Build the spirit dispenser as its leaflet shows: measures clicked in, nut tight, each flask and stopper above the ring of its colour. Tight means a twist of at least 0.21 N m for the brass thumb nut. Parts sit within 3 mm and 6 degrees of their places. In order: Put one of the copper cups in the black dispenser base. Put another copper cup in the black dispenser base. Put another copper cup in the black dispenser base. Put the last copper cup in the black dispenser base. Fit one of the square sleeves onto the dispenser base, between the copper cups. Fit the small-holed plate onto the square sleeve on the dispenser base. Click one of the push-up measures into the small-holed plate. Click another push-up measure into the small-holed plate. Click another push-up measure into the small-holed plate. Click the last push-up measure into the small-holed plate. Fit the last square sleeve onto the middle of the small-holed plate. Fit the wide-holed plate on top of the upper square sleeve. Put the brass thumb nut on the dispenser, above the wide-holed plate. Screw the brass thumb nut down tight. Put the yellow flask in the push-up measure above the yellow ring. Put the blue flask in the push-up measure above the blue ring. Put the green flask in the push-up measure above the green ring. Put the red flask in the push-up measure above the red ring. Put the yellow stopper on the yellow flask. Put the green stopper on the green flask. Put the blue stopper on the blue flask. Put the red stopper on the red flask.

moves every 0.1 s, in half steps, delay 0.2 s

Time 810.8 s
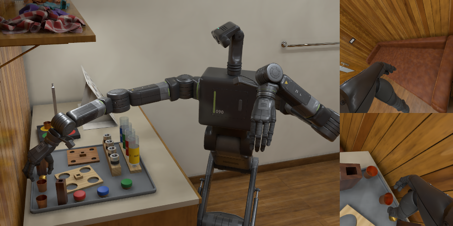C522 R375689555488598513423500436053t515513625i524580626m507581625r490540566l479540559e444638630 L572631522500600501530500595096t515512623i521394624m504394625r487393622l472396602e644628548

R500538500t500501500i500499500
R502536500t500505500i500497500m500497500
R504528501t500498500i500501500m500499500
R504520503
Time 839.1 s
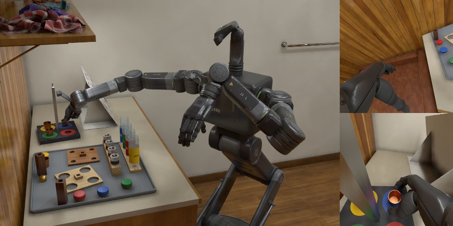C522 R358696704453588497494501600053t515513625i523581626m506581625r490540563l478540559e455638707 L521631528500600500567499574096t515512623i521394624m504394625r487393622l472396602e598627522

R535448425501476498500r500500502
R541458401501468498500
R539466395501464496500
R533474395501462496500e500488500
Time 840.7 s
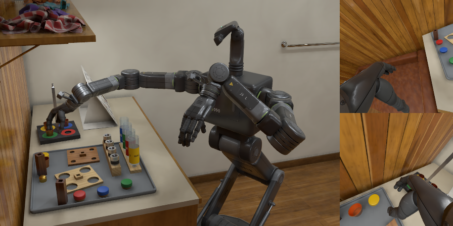C522 R367675630480592468415500553053t515513625i523581626m506581625r490540566l479539560e451632694 L521631528500600500567500574096t515512623i521394624m504394625r487393622l472396602e597627522

R480520404502460500500
R488536412504460501500
R495548425504464501500
R502550450502472501500
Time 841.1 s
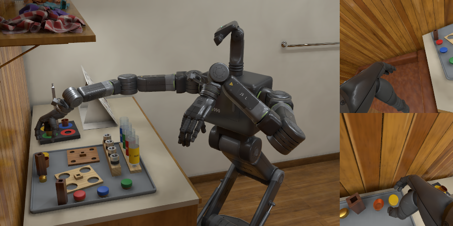C522 R362678611491593465404501528053t515513625i523581626m506581625r490540566l479539560e449634678 L521631528500600500567500574096t515512623i521394624m504394625r487393622l472396602e597627522

R504540474500480500500
R503524495
R502510501
R504502501500500502500
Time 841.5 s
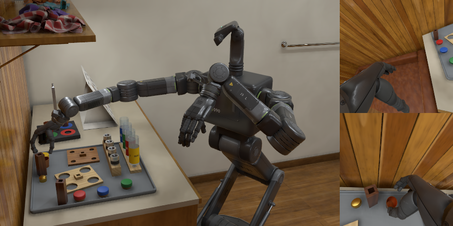C522 R362688602497594466400500509053t515513625i523581626m506581625r490540566l479539560e450638667 L521631528500600500567499574096t515512623i521394624m504394625r487393622l472396602e597627522

hold
hold
hold
hold
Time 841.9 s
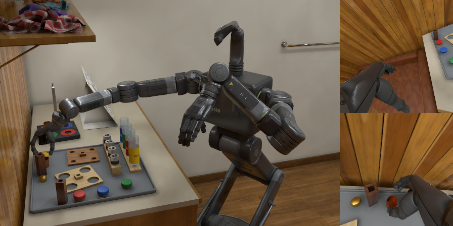C522 R362689602497594466400500509053t515513625i523581626m506581625r490540566l479539560e450639667 L521631528500600500567500574096t515512623i521394624m504394625r487393622l472396602e597627522

hold
hold
R502496501
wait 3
R506512500t500502500i500499500m500499500
R508526500t500507499i500497499m500497499r500500499l500500498
R506536500t500502500i500499500m500499500r500501500l500500499
R504532499t500499500i500499500r500500501
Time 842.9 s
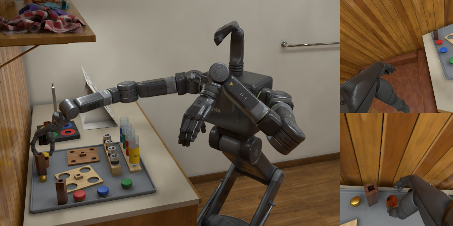C522 R362691602497594466400500509052t515514625i523581626m506580625r490540566l479539560e450640667 L521631528500600500567500574096t515512623i521394624m504394625r487393622l472396602e597627522

R504528501r500500501l500500501
R504520501
R502510501
hold
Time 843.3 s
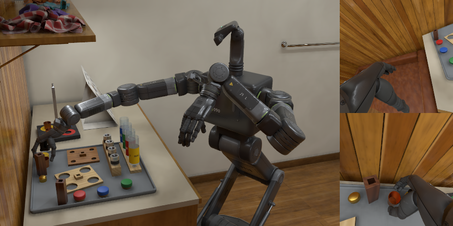C522 R363698602497594466400500509050t515515625i523579626m506580625r490540566l478539559e451643666 L521631528500600500567499574096t515512623i521394624m504394625r487393622l472396602e597627522

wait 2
Rt500505500i500495500m500495500
hold
Rt500505500i500495500m500495500
Rt500504500i500495500m500495500
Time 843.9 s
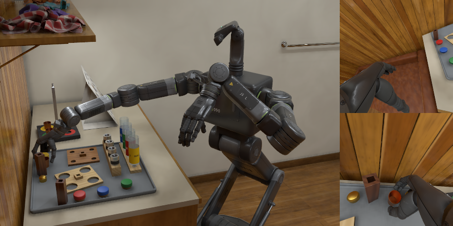C522 R362699602497594466400500509048t515515625i523578626m506579625r490540566l478539560e451644665 L521631528500600500567500574096t515512623i521394624m504394625r487393622l472396602e597627522

Rt500504500i500494500m500495500
Rt500504500i500494500m500495500
Rt500505500i500494500m500495500
Rt500500499i500499500m500495500
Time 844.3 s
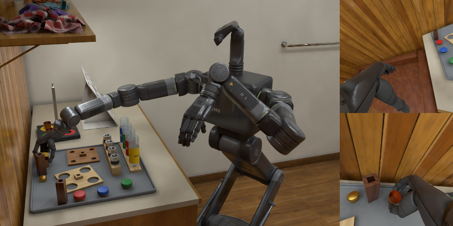C522 R362699602497594466400500509035t515521625i523571626m506572625r490540566l478539560e451644665 L521631528500600500567499574096t515512623i521394624m504394625r487393622l472396602e597627522

Rm500498500
Rt500507499i500495499m500499499r500500499l501500499
Rt501514498i499493498m500497498r500500497l501500497
Rt501511499i500495499m500498499
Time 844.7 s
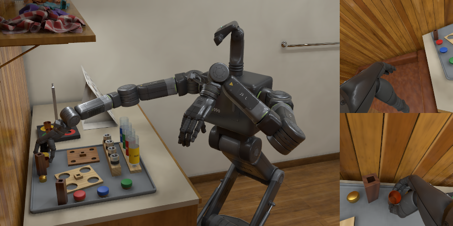C522 R362699602497594466400500509033t515520624i524569626m506567626r490540566l478539560e451644665 L521631528500600500567499574096t515512623i521394624m504394625r487393622l472396602e597627522

Rt501511498i499494499m500496499r500500497l501500497
Rt501511498r500500497l501501497
Ri499493498r500500497
Rr500500497l500500498
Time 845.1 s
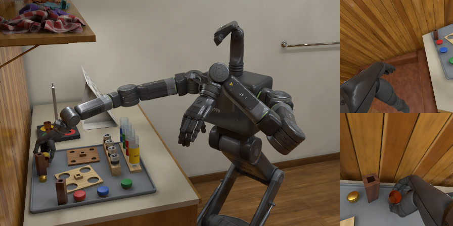C522 R362699602497594466400500509030t515523624i524568626m506568625r490540563l479539557e451644665 L521631528500600500567499574096t515512623i521394624m504394625r487393622l472396602e597627522

Rr500500497l500500498
R504492501
R504470501500502500500e495482505
R504444507500506500500t502512498r500501498l500501499e494470516
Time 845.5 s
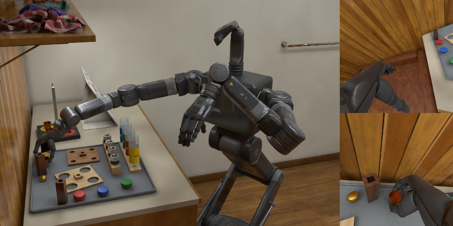C522 R362699602497594466400500509030t515523624i524568626m506568625r490540560l479539554e451644665 L521631528500600500567499574096t515512623i521394624m504394625r487393622l472396602e597627522

R510430531500518500500t502513497i499493498m500495498e491464544
R517430558500530500500l500501499
R523442581500538500500t501514497i499492498r499501499l500501499
R525450589500540500500t501515497i499491498m500494498
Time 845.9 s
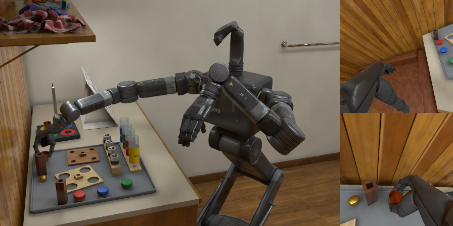C522 R363690604495594466401500514030t515523624i524568625m506568625r490541557l479540552e450639670 L521631528500600500567499574096t515512623i521394624m504394625r487393622l472396602e597627522

R526464593500540498500r500501499l500501499
R522472595500540498500r500502499
R519484598500540498500
R515492599500540500500
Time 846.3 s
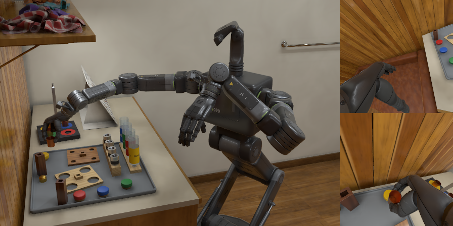C522 R367681621486594468408500540029t515523624i524568625m506568625r490541556l478542551e449635686 L521631528500600500567500574096t515512623i521394624m504394625r487393622l472396602e597627522

R512502602502540500500e510492547
R508506603502542500500
R504512604500540498500
R502516603500540498500
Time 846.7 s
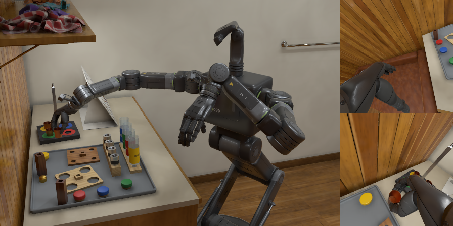C522 R369679641478594473423500564029t515523624i525568625m506568625r490543556l478542551e452634698 L521631528500600500567499574096t515512623i521394624m504394625r487393622l472396602e597627522

R499520601502540500500
R499522599502540500500t503515496i498491498
R498524598500538500500
R499526591500536500500
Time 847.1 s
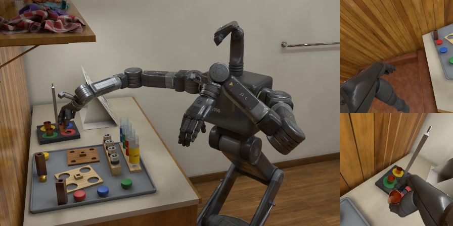C522 R369683662472594480444500583029t515523624i525568625m506568625r490543556l478542551e454634706 L521631528500600500567499574096t515512623i521394624m504394625r487393622l472396602e598627522

R497522571500528500500
R499518546500520500500
R501508520500510500500
R503502505
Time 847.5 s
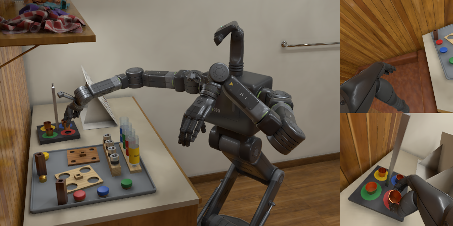C522 R368689680468594488465500594029t516523624i524568626m506568625r490543556l478542551e455635709 L521631528500600500567500574096t515512623i521394624m504394625r487393622l472396602e598627522

R502498500
Rt500515497
hold
hold
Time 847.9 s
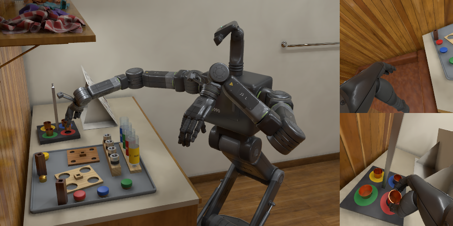C522 R367691683468594489470501595029t516523624i524568626m506568625r490543556l478542551e455635709 L521631528500600500567499574096t515512623i521394624m504394625r487393622l472396602e598627522

R502502500502500500500
R502508500503500497500
R500512500503500497500
R500512500503500497500
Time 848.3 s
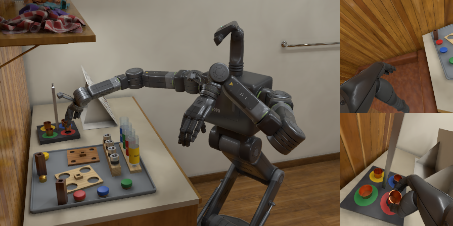C522 R367691683468594489470500595030t515523624i524568626m506568625r490543556l478542551e455636709 L521631528500600500567499574096t515512623i521394624m504394625r487393622l472396602e598627522

R502514500
R502514500
R502512500
R502508500
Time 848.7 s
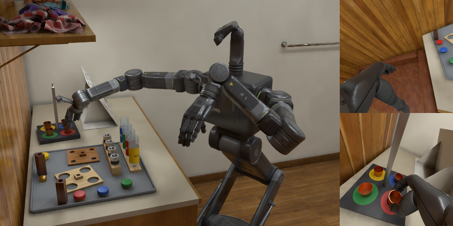C522 R367694683470595492469499595030t515523624i524568626m506568625r490543556l478542551e454637706 L521631528500600500567499574096t515512623i521394624m504394625r487393622l472396602e598627522

R504504501
hold
hold
hold
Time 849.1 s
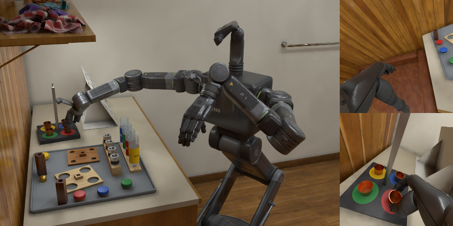C522 R367697683470595492470499595029t515523624i524568626m506568625r490543556l478542551e454637706 L521631528500600500567500574096t515512623i521394624m504394625r487393622l472396602e598627522

Rt501508499i499495499m500497499
Rt501500500i500500501m500500501
Rt500499500i500501500m500501500
R502498500t500499500i500502500m500502500
R502494500t500498499i500502499m500502499
Rt500497500i500503500m500503500
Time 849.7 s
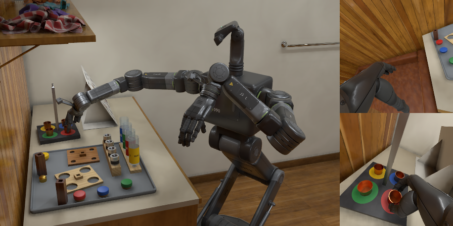C522 R367697683470595492470499595032t516522625i524569626m506569625r490543556l478542551e454638706 L521631528500600500567499574096t515512623i521394624m504394625r487393622l472396602e597627522

Rt499492500i500509500m500508500r500498504l500499503
Ri500510500m500510500r500499504
Rm500508500r500498507l501498506
Rl500499503
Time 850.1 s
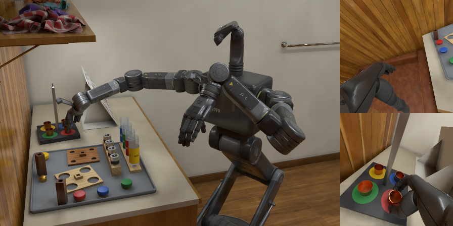C522 R367697683470595492470499595044t515516624i524576626m506575625r490542558l478541552e454637706 L521631528500600500567500574096t515512623i521394624m504394625r487393622l472396602e598627522

Rr500500503l500500503
R503482497500498500500t500501500i500498500m500498500r500500502l500500502
R504456493500496500500r500500502
R512442468499490502500e500478506
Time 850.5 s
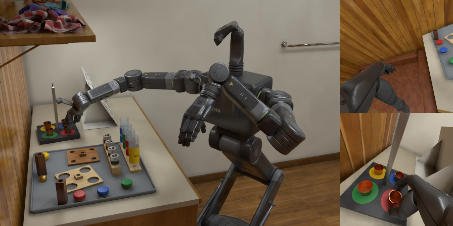C522 R367697683470595492469499595053t515513624i524581626m506580625r490541563l478540557e454637706 L521631528500600500567499574096t515512623i521394624m504394625r487393622l472396602e598627522

R521446431497482505500t500501500r500500502l501500501
R530458399497476505500
R531466389497476505500
R532470382497476505500l500499501
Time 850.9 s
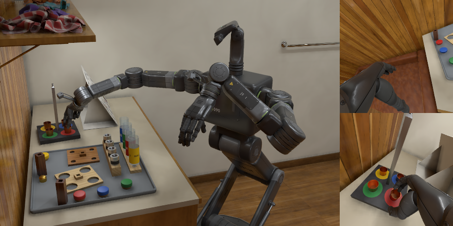C522 R369687674469594488461499592049t515514624i524579626m506578625r490541566l479540558e455634707 L521631528500600500567500574096t515512623i521394624m504394625r487393622l472396602e598627522

R532472384497474505500
R532474384497474505500
R531476387497476505500e486494454
R530480385497476505500
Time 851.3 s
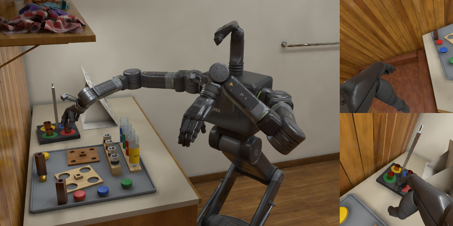C522 R375681650469593481446499584049t515515624i524579626m506578625r490541566l479539560e453634702 L521631528500600501567499574096t515512623i521394624m504394625r487393622l472396602e598627522

R528480383497474503500
R528484381495474503500
R526488384495474503500
R526492384495474503500e493498434
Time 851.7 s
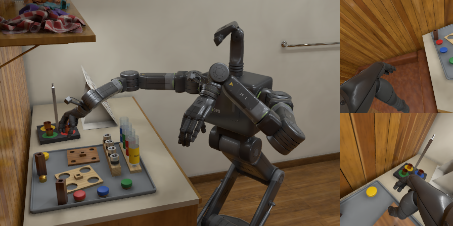C522 R381678626470592474432499573049t515515624i524579626m506578625r490541566l479539560e450634692 L521631528500600500567500574096t515512623i521394624m504394625r487393622l472396602e597627522

R526490384495472503500
R526488382495472505500
R528490381495472505500
R526490384493472504500
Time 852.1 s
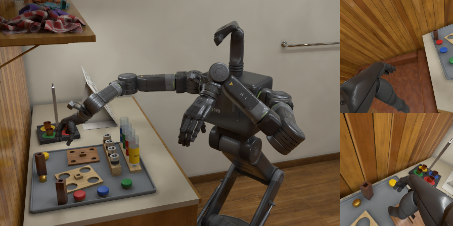C522 R386676602474590465420500560049t515515624i524579626m506578625r490541566l479539560e449634679 L521631528500600500567500574096t515512623i521394624m504394625r487393622l472396602e597627522

R526490384493470504500
R526490384493468504500e511498431
R528490383492468502500e515496428
R526490384492468502500e520500427
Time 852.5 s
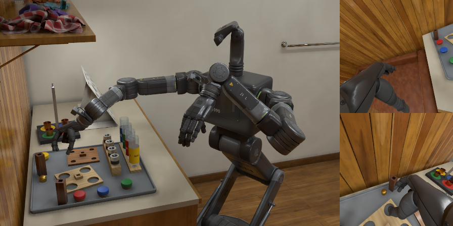C522 R391675578479588457409499542049t515515624i524579626m506578625r490541566l479539560e450635665 L521631528500600500567499574096t515512623i521394624m504394625r487393622l472396602e597627522

R527490386492466502500e524504424
R527492386492464502500e530504422
R525494388490464502500e533504419
R521496406492468502500
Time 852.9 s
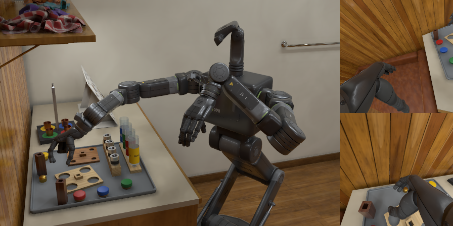C522 R396674555490586450402500520049t515515624i524579626m506578625r490541566l479539560e453635650 L521631528500600500567500574096t515512623i521394624m504394625r487393622l472396602e597627522

R517496430492476502500
R510498460494486501500
R504500484
R500500500
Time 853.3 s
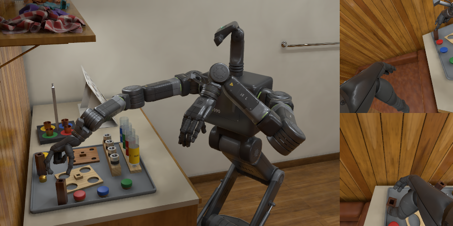C522 R400673537500583445400500500049t515515624i524579626m506578625r490541566l479539560e460635636 L521631527500600501567499574096t515512623i521394624m504394625r487393622l472396602e597627522

R500500502500500500500
hold
R502498501
hold
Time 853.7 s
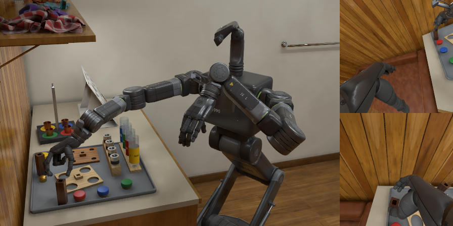C522 R400674536500583444400500499049t515515624i524579626m506578625r490541566l479539560e461636634 L521631528500600500567500574096t515512623i521394624m504394625r487393622l472396602e597627522

hold
hold
hold
R501498504
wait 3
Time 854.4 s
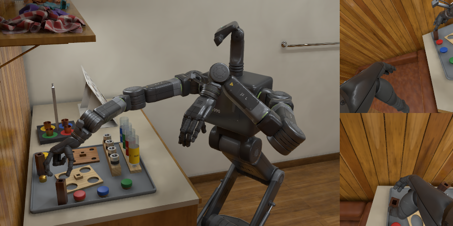C522 R400674536500583444400500499049t515515624i524579626m506578625r490541566l479539560e461636634 L521631528500600501567499574096t515512623i521394624m504394625r487393622l472396602e597627522

R503514503500498500500t500503500i500497500m500498500
R505532505i499498500m500499500r500500499
R503542505t501508499i499496499m500497499r500500498l500500498
R502538501t500501500i500499500m500500501r500499500l501500500
R502532501t500505500i500496500m500497500r500500499l501500500
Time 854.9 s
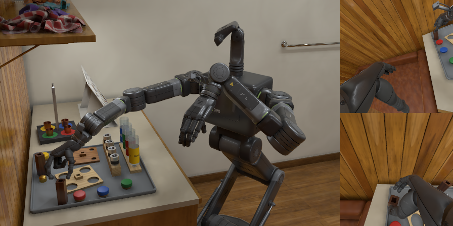C522 R401679536501583444400500498045t515517624i524577626m506577625r490541566l479539560e461638635 L521631528500600501567500574096t515512623i521394624m504394625r487393622l472396602e597627522

R502524501t500498500i501500500m500499500r500500501l500500501
R502512501m500499500
Ri500501500
Rt500499500
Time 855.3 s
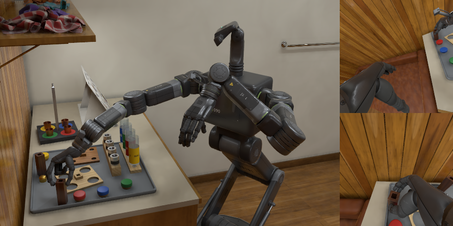C522 R400685536501583444400500498039t515520624i524574625m506575625r490540566l479539559e462641634 L521631528500600501567499574096t515512623i521394624m504394625r487393622l472396602e597627522

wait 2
Rt500504500i500495500m500495500
hold
Rt500504500i500495500m500495500
Rt500503500i500495500m500495500
Rt500503500i500495500m500495500
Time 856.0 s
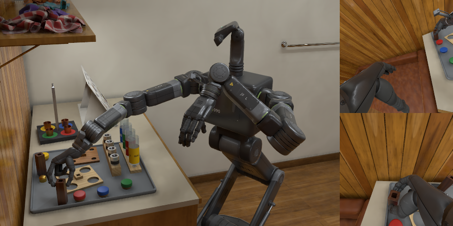C522 R401685536501583444400500498035t515521624i524571625m506572625r490540566l478539560e462642634 L521631528500600501567500574096t515512623i521394624m504394625r487393622l472396602e597627522

Rt500503500i500495500m500495500
Rt500499500i500495500m500495500
Rt500504499i500498499m500498499
Rt501513497i499495498m500496498r500500498l501501498
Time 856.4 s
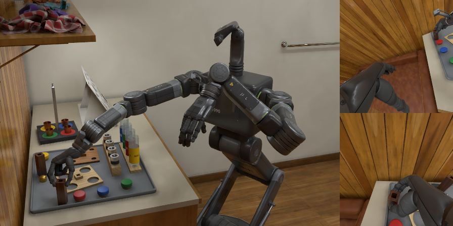C522 R401685536501583444400500498028t515523624i524566626m506566625r490540566l478539560e462642634 L521631528500600501567499574096t515512623i521394624m504394625r487393622l472396602e597627522

Rt502522494i499493497m500493496r500500497
Rt502522494i499491497m499491496l501500497
Ri499490497m499490496r500500497l500500498
Rr500500497l500500498
